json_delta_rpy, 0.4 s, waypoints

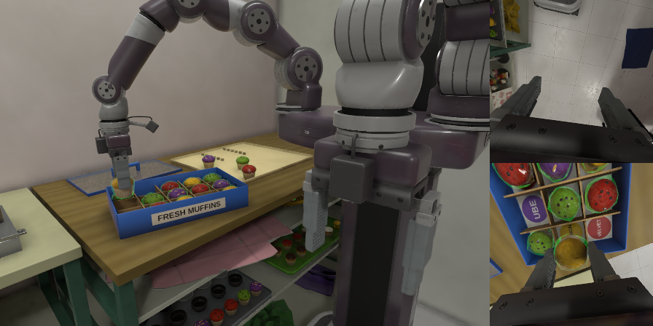R 456 -437 108, 0 0 -100, 27 96 0, 51. L 466 175 172, 0 0 -100, 0 100 0, 94. Base. Camera 747 283 358, -68 -67 -28, -70 72 -2

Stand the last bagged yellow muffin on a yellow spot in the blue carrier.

{"right": {"position": {"x": -1.1, "y": -0.8, "z": -8.5}, "grip": 0.52}, "left": {"position": {"x": -0.1, "y": 0.2, "z": 0.0}}}
